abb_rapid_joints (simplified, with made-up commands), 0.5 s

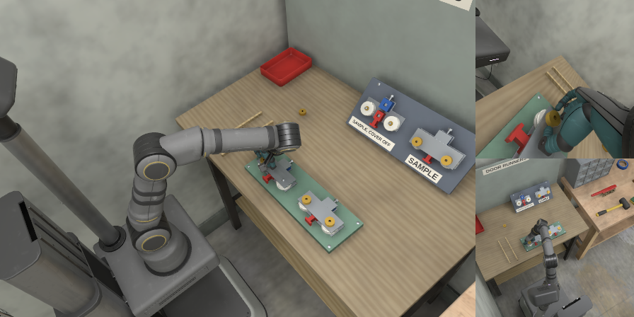R joints 11 16 -9 94 37 86 -118, 435 -25 39, 0 0 -100, 1 100 0, 21, tips 14 16 91, 14 63 92, 6 36 62. Torso joints 387. Base. Camera 102 -608 891, 25 59 -77, 80 -57 -17
MoveAbsJ [10.8,16.2,-9.4,93.7,37.1,86.0,-117.8], v10, fine, tool0;
g_MoveTo 20.8;
Set_thumb [13.7,16.1,90.9];
Set_index [13.8,62.6,92.0];
Set_middle [5.5,36.4,62.3];
Set_torso [386.9];
Set_base [0.0,0.0,0.0];

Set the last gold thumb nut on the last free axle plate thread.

MoveAbsJ [10.8,15.7,-9.4,92.8,37.0,87.1,-117.0], v10, fine, tool0;
g_MoveTo 28.1;
Set_thumb [13.1,11.0,90.0];
Set_index [12.8,67.6,91.0];
Set_middle [5.5,36.5,61.6];
